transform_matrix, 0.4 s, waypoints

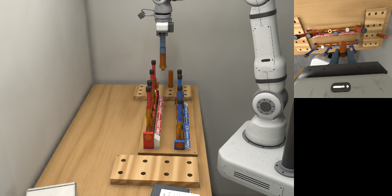R 515 41 333, 0 -1 -100, 54 -84 1, 24. Base. Camera -246 1136 749, 55 -71 -43, -80 -61 -2
matrix: 0.844 0.537 0.001 0.515 0.537 -0.844 -0.008 0.041 -0.003 0.007 -1.000 0.333; gripper: 0.024
base: 0.000 0.000 0.000

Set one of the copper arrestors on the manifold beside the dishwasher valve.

matrix: 0.844 0.537 0.000 0.508 0.537 -0.844 -0.003 0.125 -0.001 0.002 -1.000 0.343; gripper: 0.000
